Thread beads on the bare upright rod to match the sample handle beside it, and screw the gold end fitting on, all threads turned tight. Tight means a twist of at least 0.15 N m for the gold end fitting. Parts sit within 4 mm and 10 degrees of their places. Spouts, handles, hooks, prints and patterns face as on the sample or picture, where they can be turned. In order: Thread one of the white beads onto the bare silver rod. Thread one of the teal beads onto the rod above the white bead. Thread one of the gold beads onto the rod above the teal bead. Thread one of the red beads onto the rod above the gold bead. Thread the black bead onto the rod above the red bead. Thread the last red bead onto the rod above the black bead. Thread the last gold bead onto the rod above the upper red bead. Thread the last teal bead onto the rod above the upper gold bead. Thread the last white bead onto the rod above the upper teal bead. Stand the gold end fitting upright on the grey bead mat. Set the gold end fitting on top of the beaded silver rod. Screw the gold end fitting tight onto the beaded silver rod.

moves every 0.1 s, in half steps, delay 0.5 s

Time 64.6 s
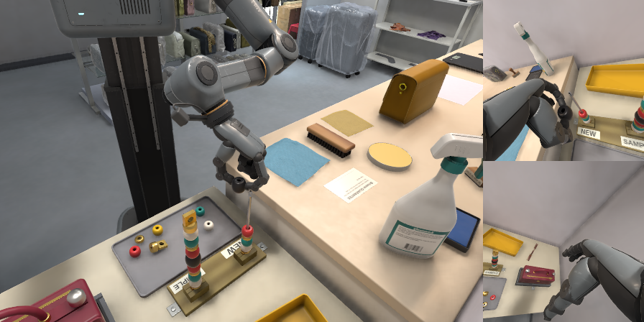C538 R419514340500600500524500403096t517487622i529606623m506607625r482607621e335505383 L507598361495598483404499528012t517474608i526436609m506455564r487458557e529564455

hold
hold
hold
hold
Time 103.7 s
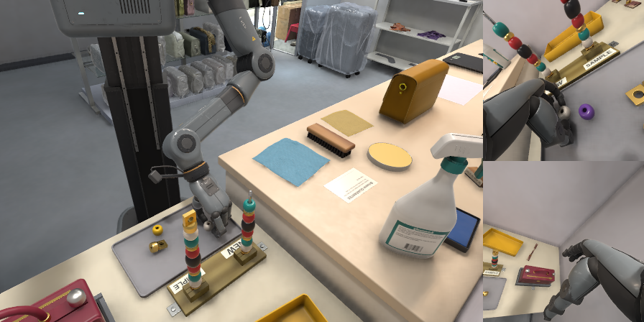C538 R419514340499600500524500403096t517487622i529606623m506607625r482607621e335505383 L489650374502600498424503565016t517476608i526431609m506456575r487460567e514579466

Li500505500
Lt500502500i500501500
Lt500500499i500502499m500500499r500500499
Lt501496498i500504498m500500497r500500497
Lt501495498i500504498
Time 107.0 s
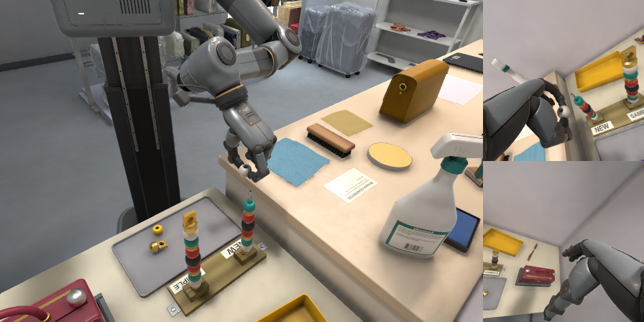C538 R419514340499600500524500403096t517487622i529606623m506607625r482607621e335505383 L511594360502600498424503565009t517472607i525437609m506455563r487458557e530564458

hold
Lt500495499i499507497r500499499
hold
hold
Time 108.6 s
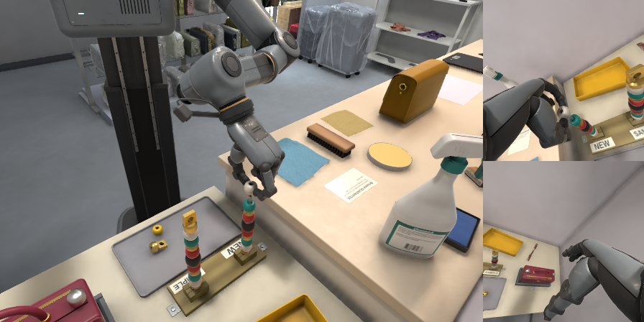C538 R419514340499600500524500403096t517487622i529606623m506607625r482607621e335505383 L511598354502600497424503565009t516472608i525438609m506455563r486457556e528565454

L500504502
hold
hold
hold
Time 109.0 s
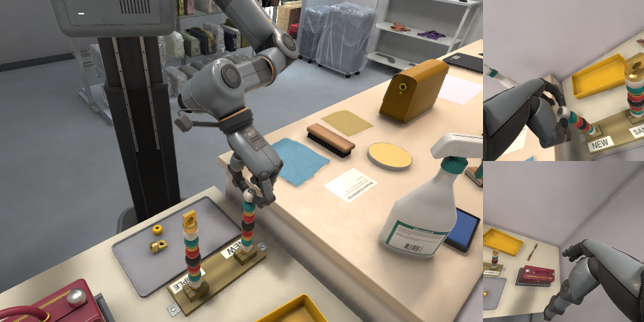C538 R419514340499600500524500403096t517487622i529606623m506607625r482607621e335505383 L511603354502600497424503565009t516472608i525438609m506455563r486457556e527566455

hold
Lt501497499i500503498
Lt500500501i500501500
Lt500501500i500499500
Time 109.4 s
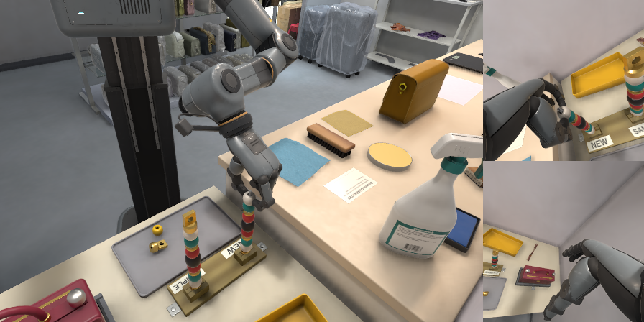C538 R419514340499600500524500403096t517487622i529606623m506607625r482607621e335505383 L511604354502600497424503565009t517472608i525438609m506455563r486457556e527566455

Lt500502500i500499500
Lt500503500i500498500
Lt500503500i500497499
Lt500505500i501493500m500501504r500502504
Lt500503499i500495500m500500506r500503506
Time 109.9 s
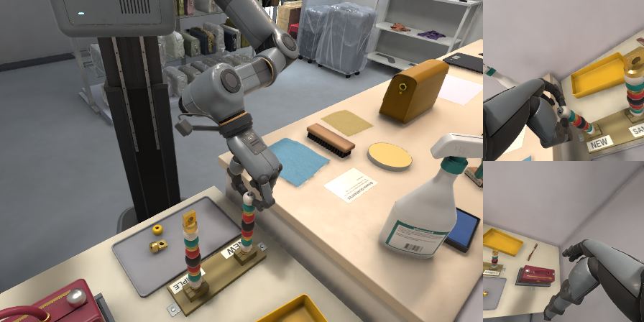C538 R419514340499600500524500403096t517487622i529606623m506607625r482607621e335505383 L511604354502600497424503565011t517473608i525436609m506455563r486457556e527566455

Lm500500506r500502507
Lm500500506r500501506
Lm500500505r500500504
Lm500500504
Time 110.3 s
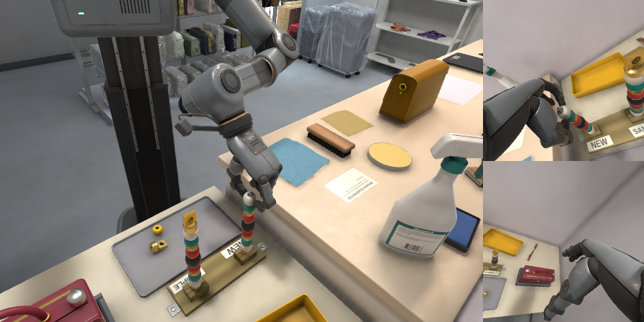C538 R419514340499600500524500403096t517487622i529606623m506607625r482607621e335505383 L511604354502600497424503565016t517477608i526432609m506456564r486458557e527566455

L506496503r500500501
L514490511498500502500r500500501
L521490528497500506500
L523492551495500507500
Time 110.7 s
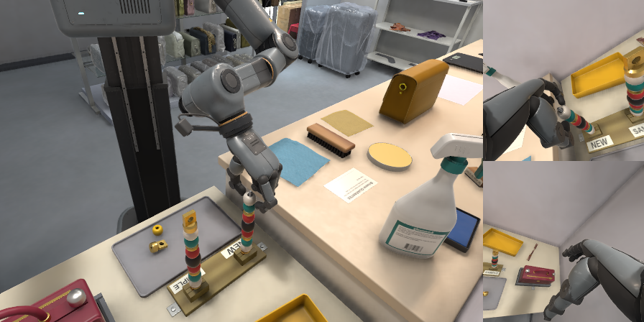C538 R419514340499600500524500403096t517487622i529606623m506607625r482607621e335505383 L511604354502600497424503565019t517479607i526430609m506456572r487460565e527566455

L500506563492498509500
L460532562492498513500
L431552552492500513500e485524550
L417560539492500513500e477528538
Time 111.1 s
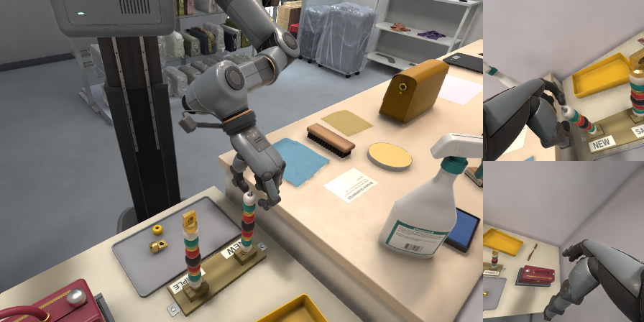C538 R419514340500600500524500403096t517487622i529606623m506607625r482607621e335505384 L514602358499600495424502565019t517479607i526430609m506456574r487460567e529565459

L414562525492500513500e467534524
L414564512492500513500e459536511
L415564496492500511500e456536496
L416564480490500512500e450536483
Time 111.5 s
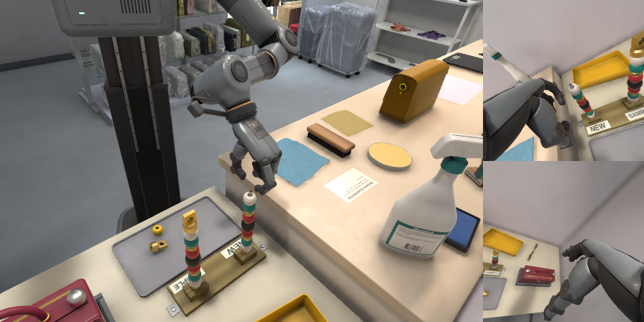C538 R419514340499600500524500403096t517487622i529606623m506607625r482607621e335505383 L504610370491599489424501565019t517479607i526430609m506456574r487460567e529568473

L417564466490500512500e448536474
L420562461490500512500e447532468
L424558459492500513500e447526466
L428554462492500511500e449522466
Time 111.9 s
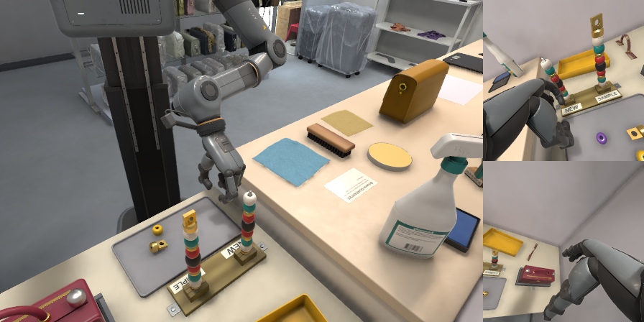C538 R419514340499600500524500403096t517487622i529606623m506607625r482607621e335505383 L485624371482597482424498565019t517479607i526430609m506456574r487460567e521576476

L442542471492500509500e457516471
L463528481495500507500
L480516488
hold
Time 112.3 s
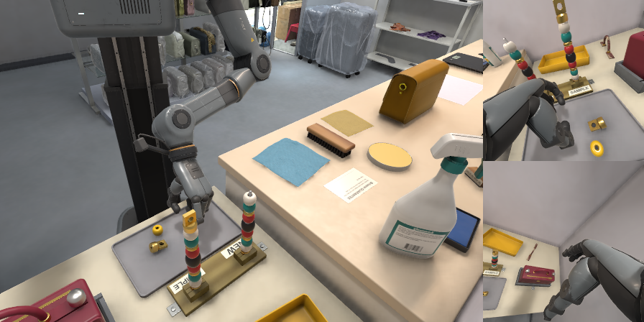C538 R419514340499600500524500403096t517487622i529606623m506607625r482607621e335505383 L470636363475594476424496565019t517479607i526430609m506456574r487460567e509583469

hold
hold
hold
hold
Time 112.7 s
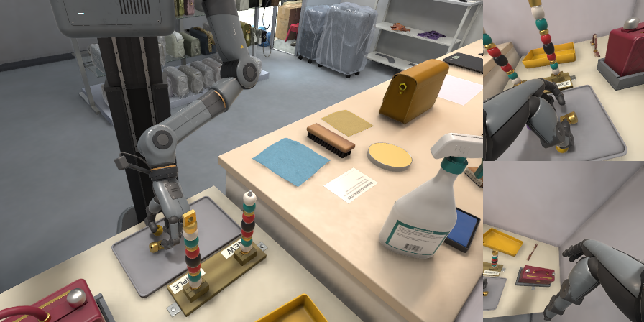C538 R419514340499600500524500403096t517487622i529606623m506607625r482607621e335505383 L460643358470592473424495565019t517479607i526430609m506456574r487460567e502585464

L498508500i500501500
L494516497t501497500i500503499m500500499r500500499
L493518495t500500501i500501500m500501500r500499500
L493520495t500497500i500502499r500500499
L493520495498502502500t500499500i500500501m500500501r500500501
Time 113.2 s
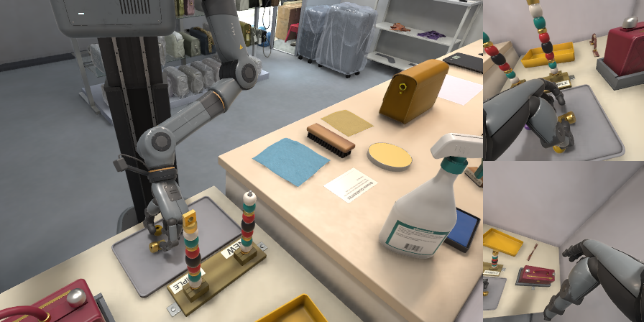C538 R419514340499600500524500403096t517487622i529606623m506607625r482607621e335505383 L460643358470591473424495565019t517479607i526430609m506456574r487460567e502585464

L494516497i500501500r500501500
L498508500i500499500
L500502500i500499500
hold
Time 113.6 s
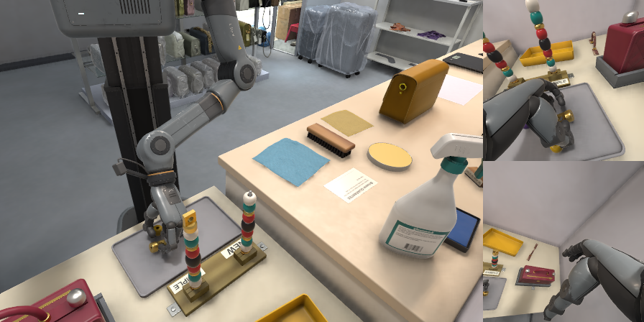C538 R419514340499600500524500403096t517487622i529606623m506607625r482607621e335505383 L459647357470591473424495565017t517477608i526432608m506457574r487459566e500586463

hold
L498498500t500498500i500502500
L496498497502498498500t500495500i500505500
hold
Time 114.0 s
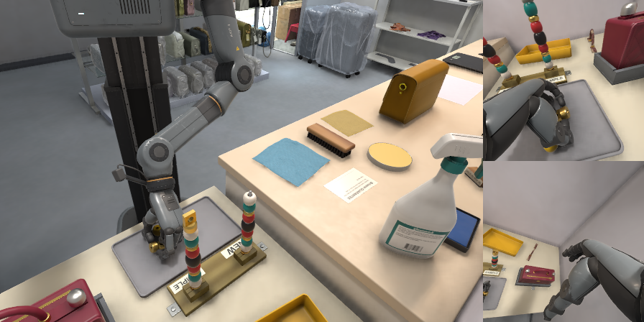C538 R419514340499600500524500403096t517487622i529606623m506607625r482607621e335505383 L458649357469591472425495566016t517476607i526431608m506456575r487460566e499586463

Li500505500
Lt500500501i500505500
Lt500502500i500501500
Lt500499498i500502498m500500498r500499499
Lt501495497i500504497m500500497r500500497
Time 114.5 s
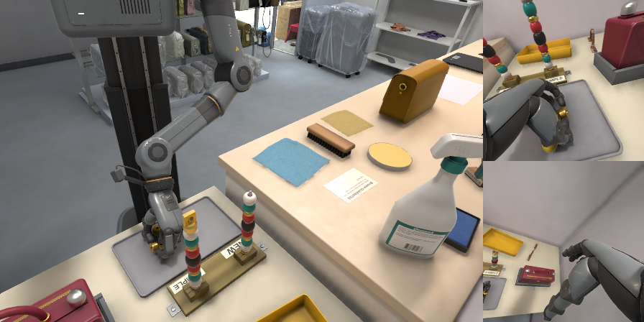C538 R419514340499600500524500403096t517487622i529606623m506607625r482607621e335505383 L458649356470592473424495565010t517472607i526435609m506456575r487460566e498586462

Lt501496499i500502499m500500497
L500498502t501496499i500503499m500500497r500500497
L500488502t500496499i500504499m500500497r500500497
L502476500m500500497r500500497
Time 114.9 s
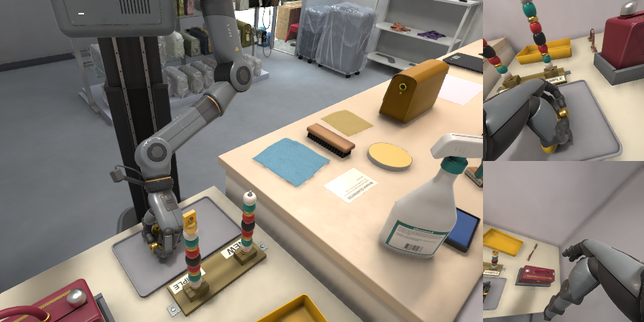C538 R419514340499600500524500403096t517487622i529606623m506607625r482607621e335505383 L458649356470592473424495565010t517473607i525437608m506456575r487460566e498586462

L504470499499504496500t500496499i499505499m500500497r500500497e515494497
L505472497500508490500m500500497r500500497
L505482497499514482500t501495499i499506498m500500497r500499498
L505492497499520475500t501494498m500500497r500499498
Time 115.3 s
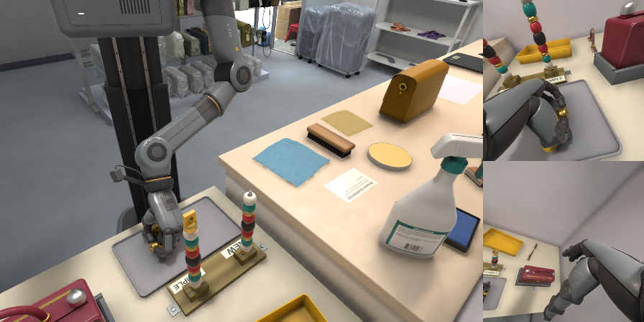C538 R419514340499600500524500403096t517487622i529606623m506607625r482607621e335505383 L458648357470592473424495565008t517471607i525438608m506456570r487460562e499586462

L505494497499522471500m500500497
L505496497500524469500i500506497m500499498r500499499
L507498497500524469500
L507498495500522469500r500498499
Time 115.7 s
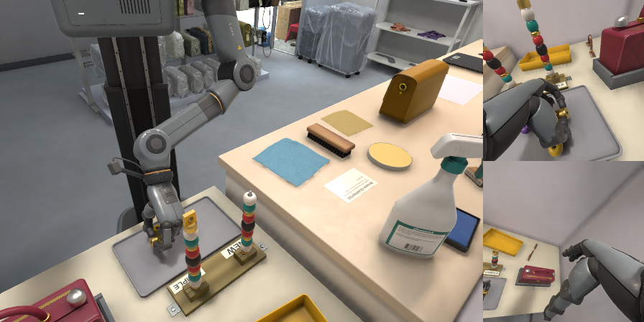C538 R419514340499600500524500403096t517487622i529606623m506607625r482607621e335505383 L459643356478594475430502571007t517471607i525439609m506456566r487459558e502585461

L505498497499522471500t502493498i500507497e512488478
L505498497499524471500
L505500497502524470500
L505500497502522470500
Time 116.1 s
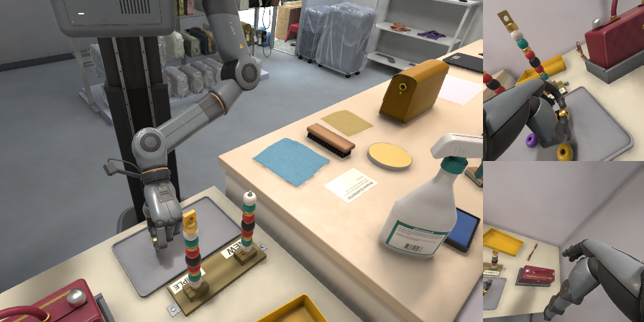C538 R419514340499600500524500403096t517487622i529606623m506607625r482607621e335505383 L461642355493597477443516581008t517471607i525438609m506455564r487458557e504583457

L505500497499522471500i499507496
L505502497499524471500
L505502497499524471500
L505502497499522471500
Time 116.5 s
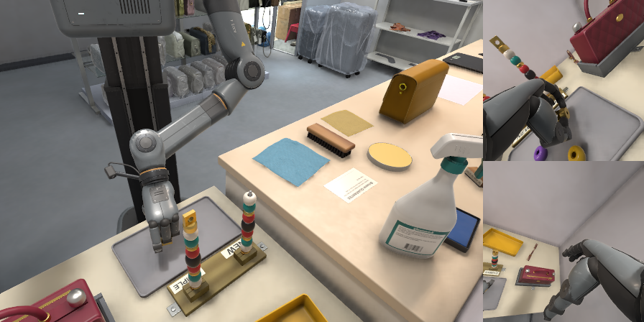C538 R419514340499600500524500403096t517487622i529606623m506607625r482607621e335505383 L462642354514596477466527590008t517471607i525439609m506455563r486457556e507580453

L504502499499522471500
L502502498499524471500e510486481
L502504498500524469500
L505502497500522469500
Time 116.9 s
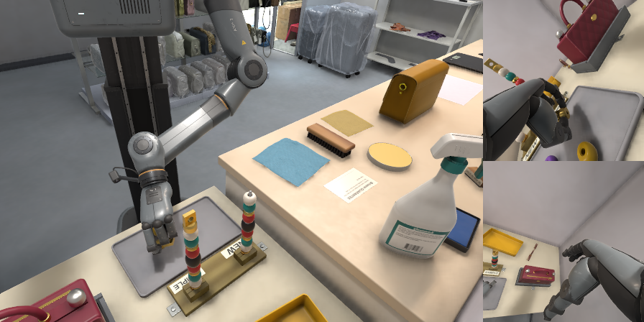C538 R419514340499600500524500403096t517487622i529606623m506607625r482607621e335505383 L464642354529592473486532594008t517471608i525439609m506455563r486457556e508578450

L505504497499522471500
L502504498499522471500
L502504498501522472500
L502502498501524472500
